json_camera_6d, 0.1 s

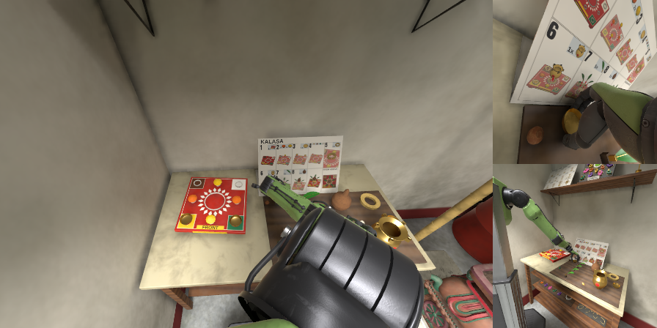R 174 175 960, 17 78 61, 57 -58 58, 48, tips 15 15 124, 24 76 125, 6 79 125, -10 40 66. Base. Head -50 45. Camera 1592, 0 -71 -71
{"arm": {"position": [0.174, 0.175, 0.960], "rotation": [-0.805, -0.244, 0.541, 0.568, -0.581, 0.583], "gripper": 0.048, "thumb": [0.015, 0.015, 0.124], "index": [0.024, 0.076, 0.125], "middle": [0.006, 0.079, 0.125], "ring": [-0.010, 0.040, 0.066]}, "base": [0.000, 0.000, 0.000], "head": [-0.872, 0.784]}

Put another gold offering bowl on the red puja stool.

{"arm": {"position": [0.174, 0.175, 0.960], "rotation": [-0.805, -0.244, 0.541, 0.568, -0.581, 0.582], "gripper": 0.032, "thumb": [0.016, 0.026, 0.123], "index": [0.023, 0.071, 0.125], "middle": [0.006, 0.073, 0.124], "ring": [-0.010, 0.040, 0.063]}, "base": [0.000, 0.000, 0.000], "head": [-0.872, 0.784]}
